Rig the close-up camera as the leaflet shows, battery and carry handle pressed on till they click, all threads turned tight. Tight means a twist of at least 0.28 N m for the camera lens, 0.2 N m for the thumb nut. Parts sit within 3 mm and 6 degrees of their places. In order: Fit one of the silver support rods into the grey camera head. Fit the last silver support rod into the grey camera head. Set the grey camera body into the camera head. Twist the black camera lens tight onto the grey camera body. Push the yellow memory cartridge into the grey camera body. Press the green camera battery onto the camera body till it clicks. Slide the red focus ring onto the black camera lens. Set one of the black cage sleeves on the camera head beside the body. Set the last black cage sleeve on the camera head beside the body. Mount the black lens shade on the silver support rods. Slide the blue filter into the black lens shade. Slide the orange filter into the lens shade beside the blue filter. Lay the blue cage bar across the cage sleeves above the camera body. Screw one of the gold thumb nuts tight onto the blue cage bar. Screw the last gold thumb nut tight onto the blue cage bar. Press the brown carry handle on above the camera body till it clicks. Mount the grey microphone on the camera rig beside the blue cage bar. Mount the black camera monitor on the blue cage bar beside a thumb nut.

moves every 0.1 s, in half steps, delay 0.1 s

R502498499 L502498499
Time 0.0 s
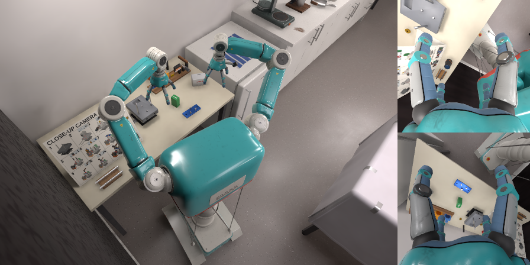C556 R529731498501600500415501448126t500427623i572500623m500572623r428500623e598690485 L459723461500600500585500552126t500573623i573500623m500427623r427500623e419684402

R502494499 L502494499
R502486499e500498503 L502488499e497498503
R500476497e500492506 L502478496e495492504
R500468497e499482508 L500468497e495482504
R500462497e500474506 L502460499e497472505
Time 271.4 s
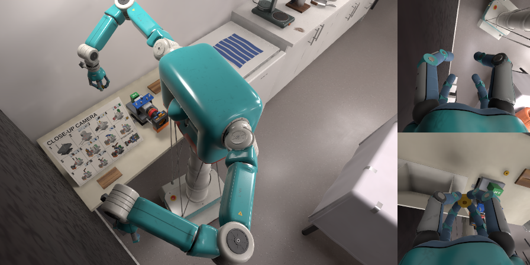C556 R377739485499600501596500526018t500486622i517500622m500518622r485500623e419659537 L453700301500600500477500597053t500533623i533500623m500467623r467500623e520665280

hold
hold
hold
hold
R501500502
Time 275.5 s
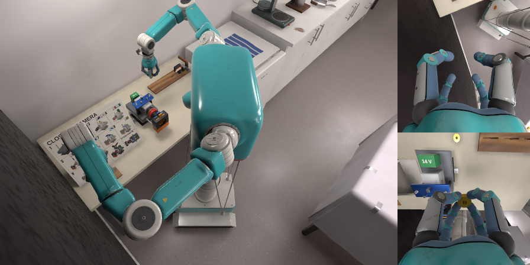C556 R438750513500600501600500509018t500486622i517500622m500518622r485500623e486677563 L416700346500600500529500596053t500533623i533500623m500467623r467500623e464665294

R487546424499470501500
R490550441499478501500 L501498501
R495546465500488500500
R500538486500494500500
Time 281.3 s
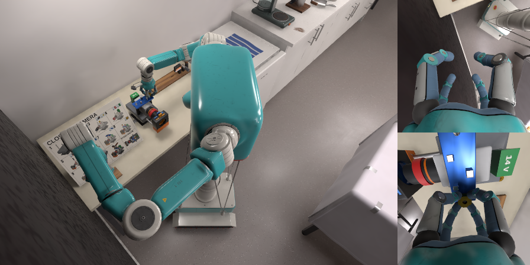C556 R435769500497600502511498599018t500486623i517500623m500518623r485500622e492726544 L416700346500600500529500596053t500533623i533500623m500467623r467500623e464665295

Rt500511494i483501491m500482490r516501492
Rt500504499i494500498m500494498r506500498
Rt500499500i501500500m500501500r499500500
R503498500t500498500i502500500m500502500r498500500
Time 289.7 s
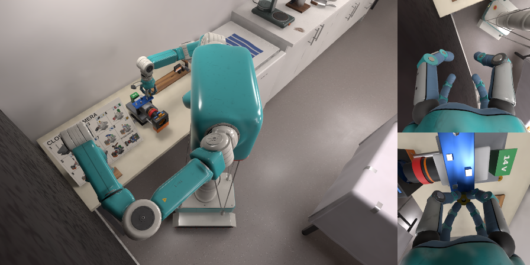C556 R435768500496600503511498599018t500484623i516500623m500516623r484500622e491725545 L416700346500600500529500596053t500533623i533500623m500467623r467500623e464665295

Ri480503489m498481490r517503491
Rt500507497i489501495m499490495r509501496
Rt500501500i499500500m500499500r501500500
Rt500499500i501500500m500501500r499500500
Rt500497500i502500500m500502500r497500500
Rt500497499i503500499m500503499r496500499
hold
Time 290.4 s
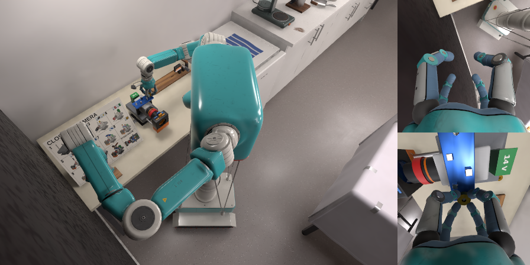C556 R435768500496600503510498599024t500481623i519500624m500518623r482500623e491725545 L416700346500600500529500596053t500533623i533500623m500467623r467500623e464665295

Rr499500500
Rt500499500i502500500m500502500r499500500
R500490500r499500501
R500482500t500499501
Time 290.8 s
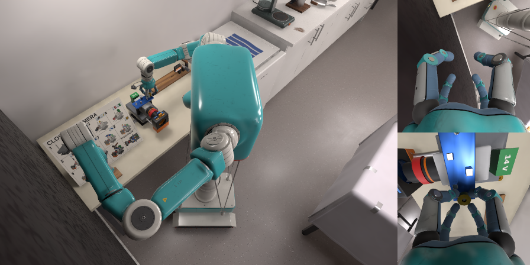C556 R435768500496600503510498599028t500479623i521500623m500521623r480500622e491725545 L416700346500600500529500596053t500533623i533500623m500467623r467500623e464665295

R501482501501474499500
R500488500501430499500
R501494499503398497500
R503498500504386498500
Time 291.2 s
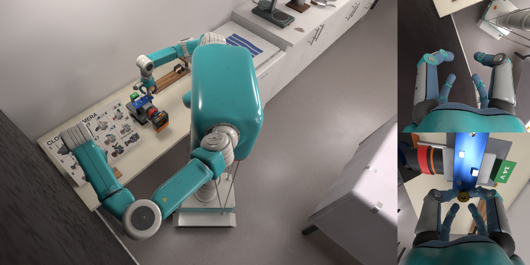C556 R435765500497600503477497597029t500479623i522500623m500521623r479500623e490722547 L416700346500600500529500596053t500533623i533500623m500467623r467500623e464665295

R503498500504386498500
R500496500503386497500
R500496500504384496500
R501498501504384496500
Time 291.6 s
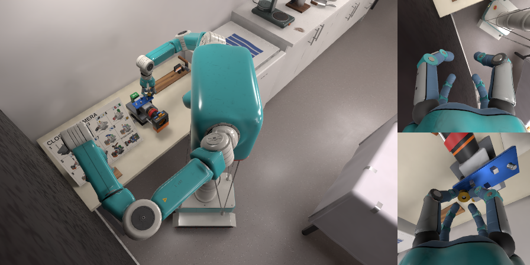C556 R435765500497600503407496537029t500479623i522500623m500521623r479500623e485712552 L416700346500600500529500596053t500533623i533500623m500467623r467500623e464665295

R503498500503386497500
R503498500503386497500
R501498499504386498500
R500496500504386498500
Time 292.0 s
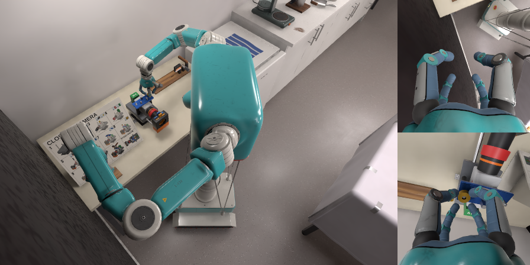C556 R435766500496600503410498456029t500479623i522500623m500521623r479500623e483705554 L416700346500600500529500596053t500533623i533500623m500467623r467500623e464665295

R501496499503384497500
R501498501503384497500
R503498500506384497500
R501498501506386497500
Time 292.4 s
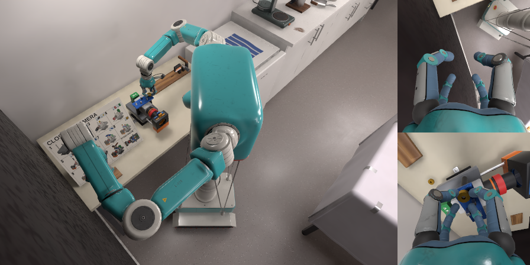C556 R435766500496600503464501407029t500479623i522500623m500521623r479500623e481701555 L416700346500600500529500596053t500533623i533500623m500467623r467500623e464665295

R501498499503386497500
R500498500503386497500
R501496501504384498500
R503496500504384498500
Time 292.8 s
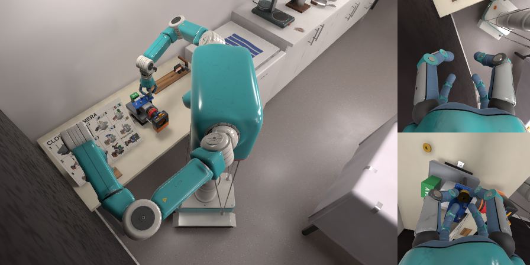C556 R435766500497600503545504411029t500479623i522500623m500521623r479500623e479696556 L416700346500600500529500596053t500533623i533500623m500467623r467500623e464665295

R501498499503386497500
R500498500504386496500
R501498501506384497500
R503496500504386498500
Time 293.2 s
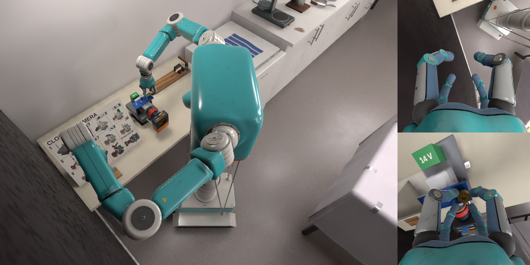C556 R435766500497600503597504475029t500479623i522500623m500521623r479500623e477692556 L416700346500600500529500596053t500533623i533500623m500467623r467500623e464665295

R503496500503384497500
R503498500503384497500
R500500500504410498500
R500506500501456499500
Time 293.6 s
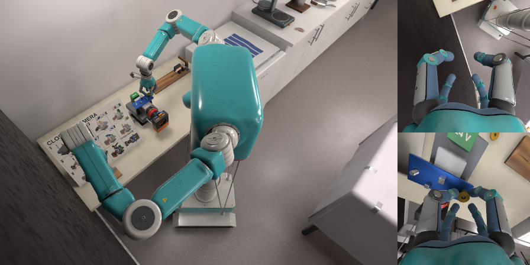C556 R435766500497600503580501559029t500479623i522500623m500521623r479500623e475688555 L416700346500600500529500596053t500533623i533500623m500467623r467500623e464665295

R503508500500488500500
R503508500
R501504499
hold
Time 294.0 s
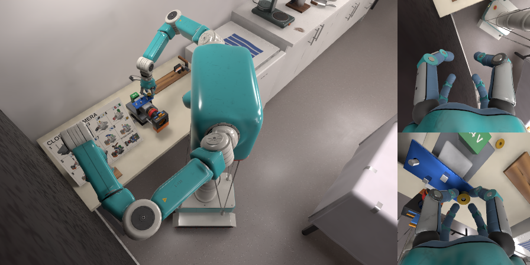C556 R435768500496600503577501564029t500479623i522500623m500521623r479500623e475689555 L416700346500600500529500596053t500533623i533500623m500467623r467500623e464665295

hold
R503498500
hold
hold
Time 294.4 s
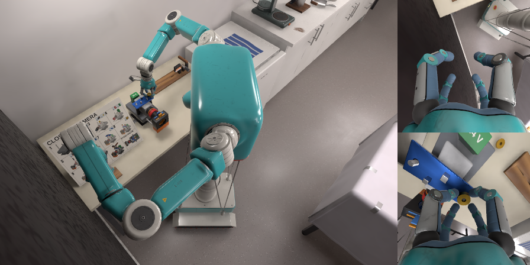C556 R435768500496600503577501564029t500479623i522500623m500521623r479500623e475689555 L416700346500600500529500596053t500533623i533500623m500467623r467500623e464665295

Rt500505500i496500500m500497501r504500500
Rt500506500i495500500m500496501r505500500
Rt500506500i495500500m500496500r505500500
Rt500501500i495500500m500494500r505500500
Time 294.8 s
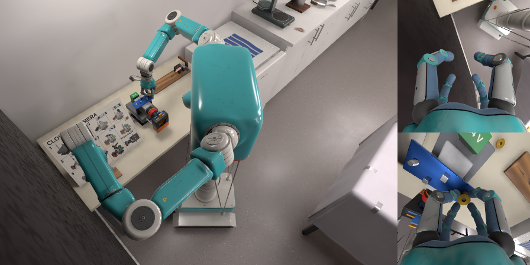C556 R435768500496600503577501564023t500482624i519500623m500519624r482500623e475689555 L416700346500600500529500596053t500533623i533500623m500467623r467500623e464665295

Rt500500499i499500500m500494500r505500500
Rt500505498i495500498m500496498r504500498
Rt500512495i487500494m500489494r511500494
Rt500514494i484500492m500487492r514500492
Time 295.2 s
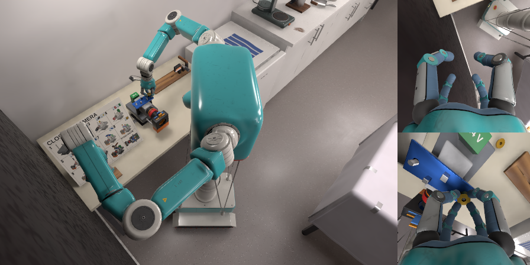C556 R435768500496600503577501564020t500483624i517500623m500516623r484500623e475689555 L416700346500600500529500596053t500533623i533500623m500467623r467500623e464665295

hold
Rt500511495i486500493m500487493
R501498501500508500500
R501498501499546501500
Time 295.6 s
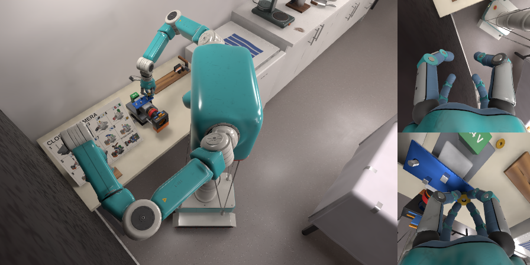C556 R435768500496600503578501563019t500484624i517500623m500516623r484500623e475689555 L416700346500600500529500596053t500533623i533500623m500467623r467500623e464665295

R501498501497590503500
R501498501496610502500
R501498501496614502500
R503498500497616503500
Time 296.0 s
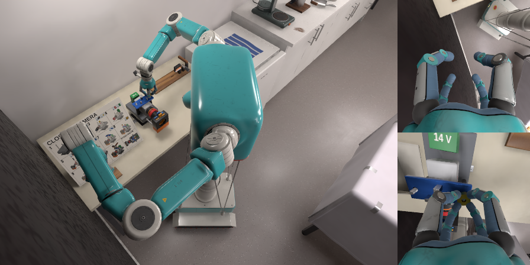C556 R435768500497600502600503494019t500484624i517500623m500516623r484500623e476692555 L416700346500600500529500596053t500533623i533500623m500467623r467500623e464665295

R503498500497616503500
R503498500496614504500e507514501
R503498500496616504500t500512494i485499493m500486493r514499493
R503496500496616502500t500513494i485499492r515499492
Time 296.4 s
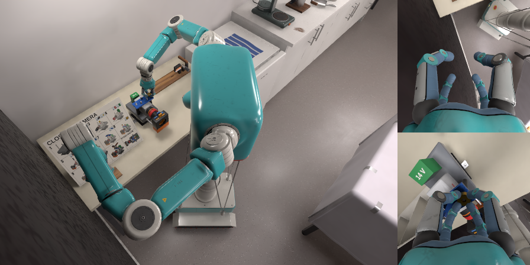C556 R435768500496600503569505428019t500484624i517500623m500516623r484500623e478695555 L416700346500600500529500596053t500533623i533500623m500467623r467500623e464665295

R503498500496614502500t500514493i483499491m500484491r517499490 L503496500
R503498500496616504500t500515492i481499490m500482490r519499489
R503498500496616504500i481499490r519499489
R503498500494616503500i481499490r519499489
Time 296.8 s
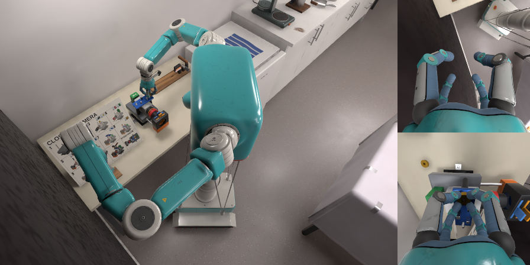C556 R435768500496600503481502402018t500484623i516500623m500516623r484500623e480701555 L416700346500600500529500596053t500533623i533500623m500467623r467500623e464665295

R503498500496616502500i481499490r519499489
R503498500497614503500
R503498500497614503500
R503498500496616504500
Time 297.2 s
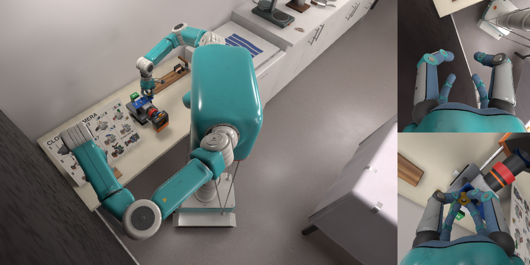C556 R435768500497600503420499440018t500484623i516500623m500516623r484500623e482705554 L416700346500600500529500596053t500533623i533500623m500467623r467500623e464665295

R503498500496616504500
R503498500496616504500
R503498500494616503500
R503498500497614503500
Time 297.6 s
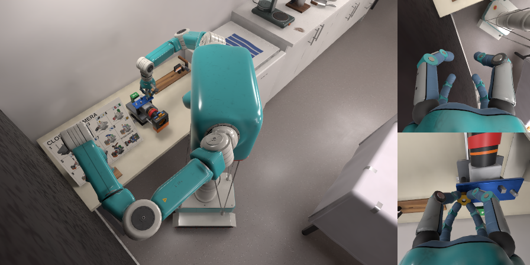C556 R435768500497600502405496531018t500484623i516500623m500516623r485500623e486714552 L416700346500600500529500596053t500533623i533500623m500467623r467500623e464665295

R501498499497614503500
R501498499497614503500
R503498500496616504500
R503498500496616504500
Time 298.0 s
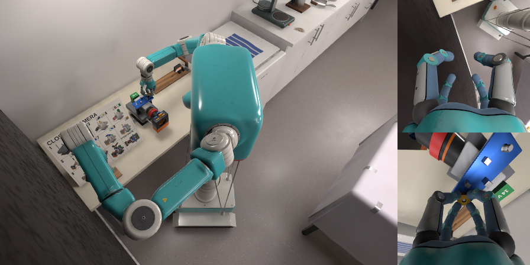C556 R435768500497600503450496587018t500484623i516500623m500516623r485500623e489720549 L416700346500600500529500596053t500533623i533500623m500467623r467500623e464665295

R500498500497608503500
R501498501499568501500
hold
R501498501500504500500
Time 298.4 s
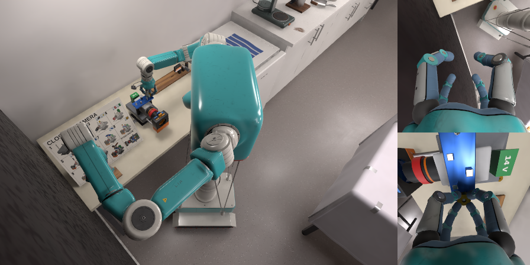C556 R435768500497600503510498599018t500484623i517500623m500516623r485500623e492728543 L416700346500600500529500596053t500533623i533500623m500467623r467500623e464665295

hold
Rt500511495i485499493m500486493r514499493
Rt500504498i495500498m500495498r505500498
Rt500499500i501500500m500501500r499500500
Rt500498500i502500500m500502500r498500500
Rt500497500i503500500m500503500r497500500
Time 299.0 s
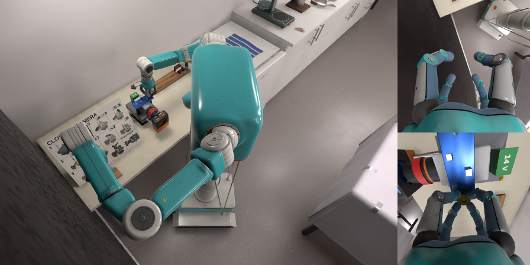C556 R435768500497600503511498599023t500482624i519500623m500518623r482500623e492728543 L416700346500600500529500596053t500533623i533500623m500467623r467500623e464665295

Rt500497500i503500500m500504500r497500500
Rm500502500r497500500
Rt500498500m500502500
hold
Rr499500500
R501496499
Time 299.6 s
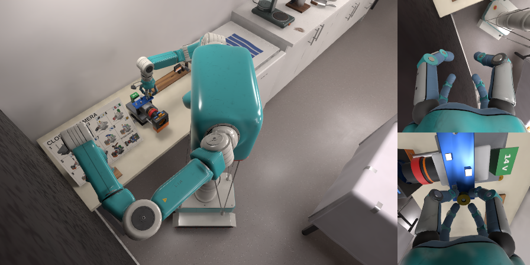C556 R435768500497600503511498599029t500478624i521500623m500521623r479500623e492728543 L416700346500600500529500596053t500533623i533500623m500467623r467500623e464665295

R501488499r499500500e494490506
R501480499500492500500e488474516
R500484500503452500500e482458527
R501492501504410498500e482454530
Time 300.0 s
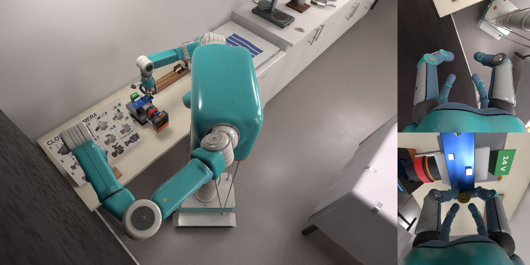C556 R435766500497600503505497600030t500478624i521500623m500521623r479500623e491725545 L416700346500600500529500596053t500533623i533500623m500467623r467500623e464665295

R501496501503390497500e484458526
R501498499503386497500
R501498499503386497500
R503498500503384497500
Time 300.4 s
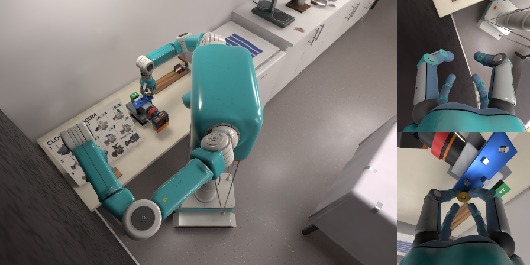C556 R435766500497600503424496565030t500478624i522500623m500521623r478500623e486714551 L416700346500600500529500596053t500533623i533500623m500467623r467500623e464665295

R501496501504384498500
R501496501504384498500
R501498499504384496500
R501498499504384496500
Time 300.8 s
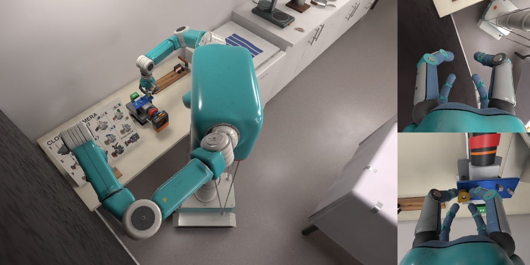C556 R435766500496600503400496496030t500478624i522500623m500521623r478500623e484709553 L416700346500600500529500596053t500533623i533500623m500467623r467500623e464665295

R501496501504386498500
R503496500503386497500
R503498500504384496500
R500498500504384498500
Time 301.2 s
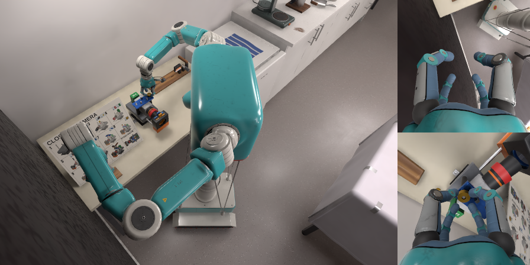C556 R435766500497600503436500423030t500478624i522500623m500521623r478500623e482703555 L416700346500600500529500596053t500533623i533500623m500467623r467500623e464665295

R500498500504384498500
R501498501503384497500
R503498500504384496500
R501496499504386498500
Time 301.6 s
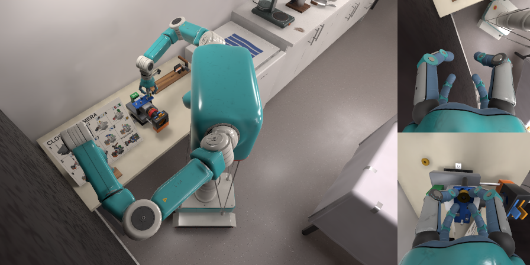C556 R435766500497600502516503401030t500478624i522500623m500521623r478500623e479698556 L416700346500600500529500596053t500533623i533500623m500467623r467500623e464665295

R501496499504384498500
R501498501503384497500
R501498501504384496500
R501498501504386498500
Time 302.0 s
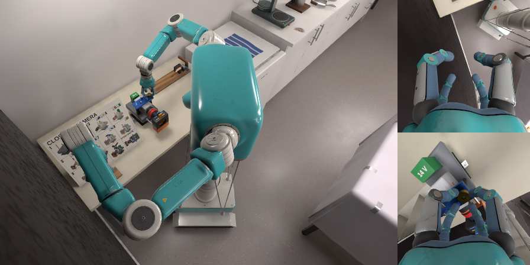C556 R435766500497600503590504456030t500478624i522500623m500521623r478500623e477692556 L416700346500600500529500596053t500533623i533500623m500467623r467500623e464665295

R501496499504386498500
R501496499504384498500
R501498499503384497500e489472500
R501498501503392497500
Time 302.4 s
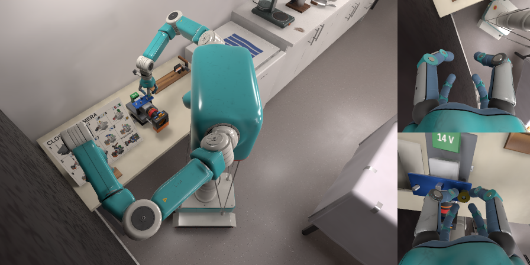C556 R435766500496600503596503528030t500478624i522500623m500521623r478500623e475690556 L416700346500600500529500596053t500533623i533500623m500467623r467500623e464665295

R501502501504432498500
R503508500501474499500
R503510500
R501508501
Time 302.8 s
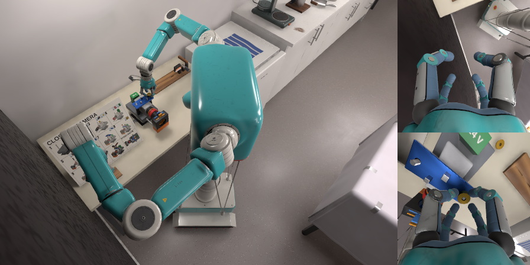C556 R435768500497600503576501565030t500478624i522500623m500521623r478500623e474687555 L416700346500600500529500596053t500533623i533500623m500467623r467500623e464665295

hold
hold
hold
Rt500506499i494500500m500495500r505500500
hold
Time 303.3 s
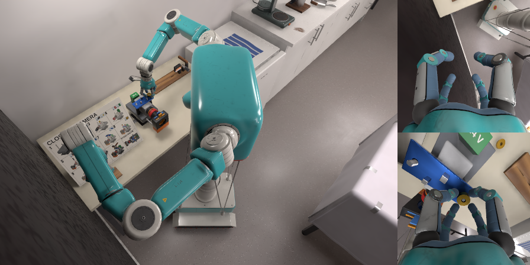C556 R435768500497600503577501564029t500478624i521500623m500521623r478500623e474687555 L416700346500600500529500596053t500533623i533500623m500467623r467500623e464665295

Rt500506500i494500500m500495500r505500500
Rt500499500i494500500m500495500r505500500
Rt500503498i495500497m500496498r504500498
Rt500508495i488500493m500489494r511500494
Rt500514493i481500489m500483490r517500490
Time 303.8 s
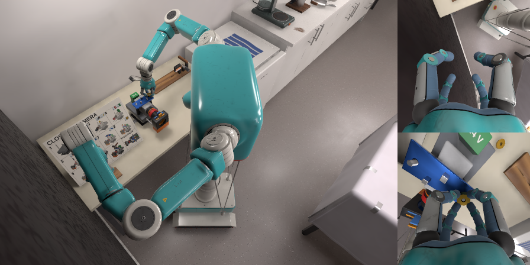C556 R435768500497600503577501564020t500483623i516500623m500516623r483500623e474688555 L416700346500600500529500596053t500533623i533500623m500467623r467500623e464665295

Rt500514493i480500488m500481489r519500489
Ri480500489m500482490r518500490
hold
R501496499499524501500
R501496499497570503500
R503496500497602503500
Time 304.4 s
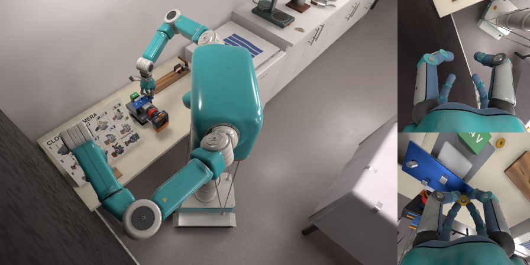C556 R435768500497600503581501559019t500484622i516500623m500516622r484500622e474688555 L416700346500600500529500596053t500533623i533500623m500467623r467500623e464665295

R501496499497614503500
R501496499497616503500
R501496499496614504500
R501496499496614504500
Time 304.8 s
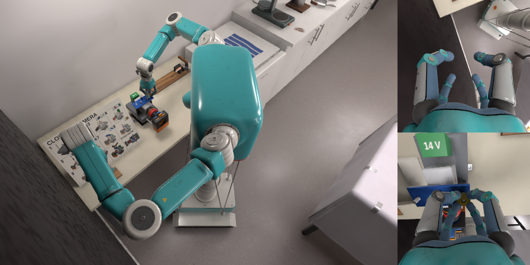C556 R435768500497600503596504474019t500484622i516500623m500516622r484500622e476693555 L416700346500600500529500596053t500533623i533500623m500467623r467500623e464665295

R501496499494616503500
R501496499496616502500
R501496499497616503500
R501496499497614503500
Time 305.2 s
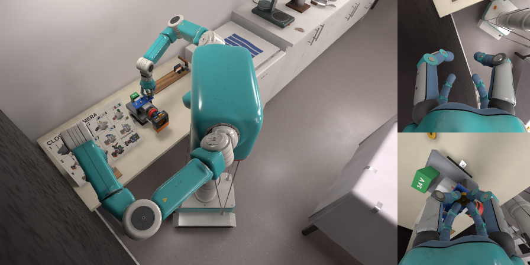C556 R435768500497600503544504410019t500484622i516500623m500516622r484500622e478697555 L416700346500600500529500596053t500533623i533500623m500467623r467500623e464665295

R503496500496616504500
R501498501496616504500
R501496501496616504500
R501496501496616502500
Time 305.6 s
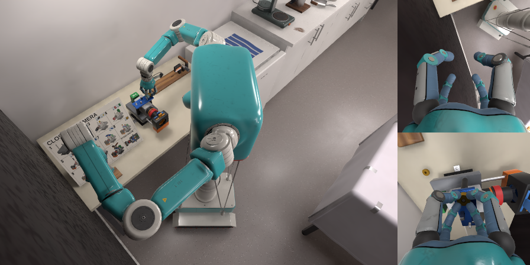C556 R435768500497600503472502404019t500484622i516500623m500516622r484500622e480701555 L416700346500600500529500596053t500533623i533500623m500467623r467500623e464665295

R501498501496614502500
R503498500497614503500
R503496500496616504500
R503496500496616504500
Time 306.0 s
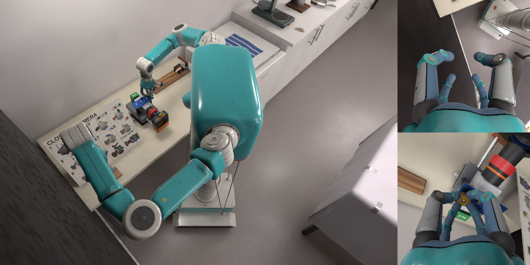C556 R435768500497600503406498467019t500484622i516500623m500516622r484500622e484708553 L416700346500600500529500596053t500533623i533500623m500467623r467500623e464665295

R503496500497616503500
R503498500497616503500
R503498500497616503500
R503498500497614503500
